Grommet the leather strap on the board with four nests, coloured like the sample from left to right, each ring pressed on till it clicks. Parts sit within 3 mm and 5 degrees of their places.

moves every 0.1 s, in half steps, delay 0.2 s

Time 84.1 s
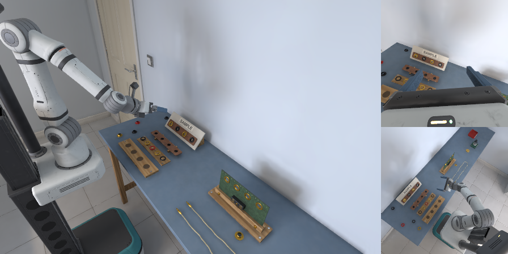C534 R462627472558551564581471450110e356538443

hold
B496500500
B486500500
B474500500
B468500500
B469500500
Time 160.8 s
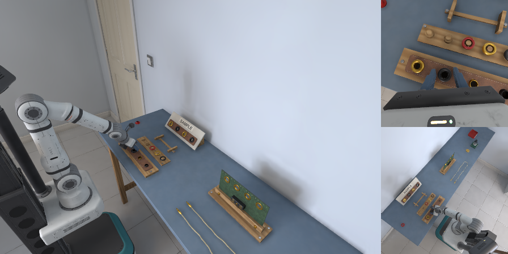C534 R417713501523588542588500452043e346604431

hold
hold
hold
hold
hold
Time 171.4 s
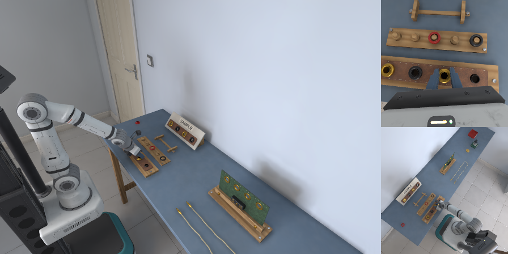C534 R432713485531588536575500434026e348604433

R602500495500514500500
R588502493500512500500
R564500495499510498500
R541500496
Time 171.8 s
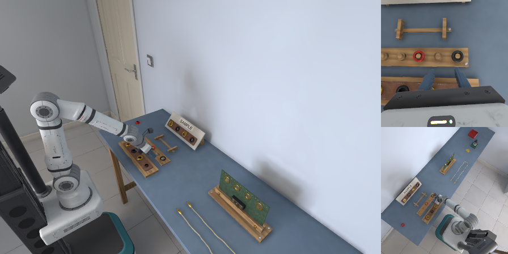C534 R450710485534588533570500428050e359604437

R518498498
hold
R500500500
hold
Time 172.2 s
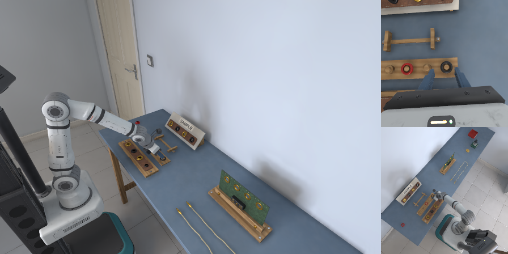C534 R460710484535588531566500425050e366605440

R501502502
R508506504
R515512507
R521520512
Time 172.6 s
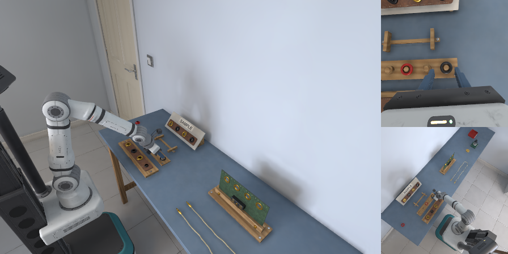C534 R460710484536588531566500425050e367605440

R521528512
R515528507
R507524502
R502514499
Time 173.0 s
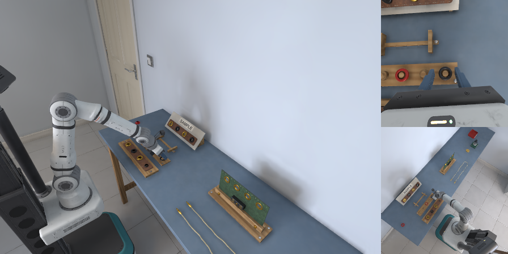C534 R464714486536588531566500425050e372607442

hold
R500500500
R498498501500502500460
R500498500500502500460
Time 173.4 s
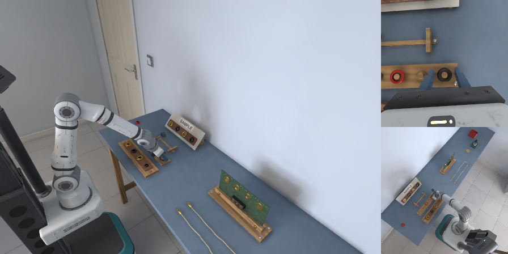C534 R465717486536588531566500425050e375607443

R500500500500500500460
R500500500500500500460
R500500500500500500462
hold
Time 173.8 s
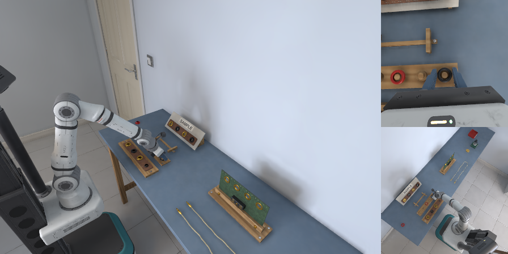C534 R465717486536588531566500425037e375607443

R500500500
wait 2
R500488500
R497476497
R480464486
R462462471500504500500
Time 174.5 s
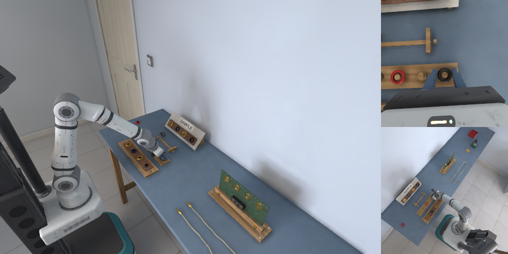C534 R465716486536588531566500425037e374607443

R439472453500506500500
R425490443500506500500
R423504442500506500500
R431510448501506502500
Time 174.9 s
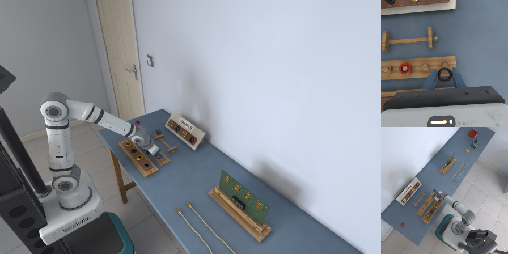C534 R457709481537588530564500423037e363605438

R454516465
R476520481
R494516494498500501500
hold
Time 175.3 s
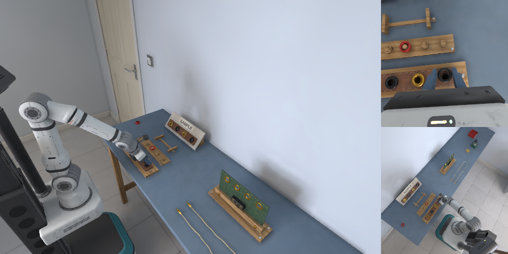C534 R444711470538588530561500421037e350604434

R500500500
hold
hold
R500504500
R503510501
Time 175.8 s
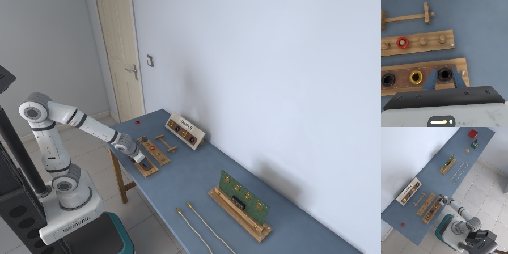C534 R443713469537588529561500421037e350604434

R503514501
R500514500
hold
hold
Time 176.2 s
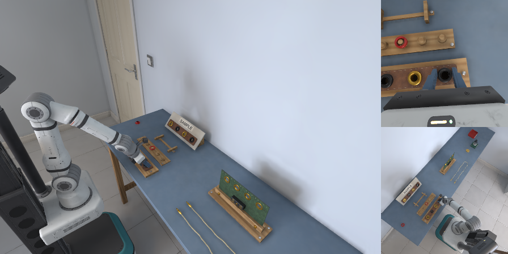C534 R443715469537588529561500421037e352604434

hold
R500502500500500500510
R500502500500500500506
hold
hold
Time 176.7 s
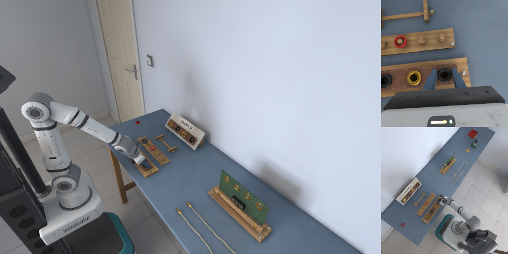C534 R443715469538588529561500421037e352604434

R500496500
R500492500
R500488500
R502486499
